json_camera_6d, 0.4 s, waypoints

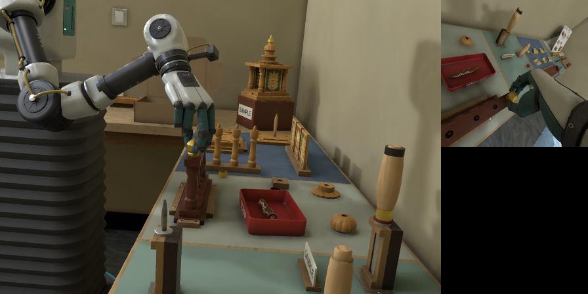R -49 -6 796, -6 97 24, 57 23 -79, 20, tips 14 28 124, 23 63 125, 6 64 125, -10 43 56, -22 42 51. Base. Camera 1117, 7 -97 -23
{"arm": {"position": [-0.049, -0.006, 0.796], "rotation": [0.821, -0.088, 0.564, 0.567, 0.232, -0.790], "gripper": 0.020, "thumb": [0.014, 0.028, 0.124], "index": [0.023, 0.063, 0.125], "middle": [0.006, 0.064, 0.125], "ring": [-0.010, 0.043, 0.056], "little": [-0.022, 0.042, 0.051]}, "base": [0.000, 0.000, 0.000]}

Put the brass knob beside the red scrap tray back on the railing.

{"arm": {"position": [-0.049, -0.006, 0.796], "rotation": [0.994, 0.082, -0.070, -0.087, 0.225, -0.970], "gripper": 0.005, "thumb": [0.016, 0.039, 0.121], "index": [0.022, 0.059, 0.124], "middle": [0.006, 0.057, 0.122], "ring": [-0.010, 0.043, 0.055], "little": [-0.022, 0.042, 0.051]}, "base": [0.000, 0.000, 0.000]}
